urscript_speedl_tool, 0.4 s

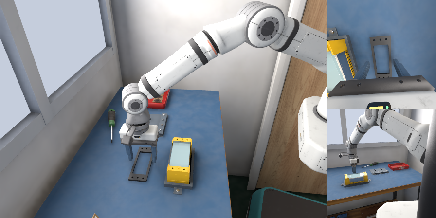R -87 541 558, 1 100 0, -99 1 15, 69. Camera 1371, -2 54 84, 100 3 0

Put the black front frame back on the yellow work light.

speedl(in_tool([0.000, 0.005, 0.008, 0.00, 0.00, 0.00]), a=5)
rq_move(95)
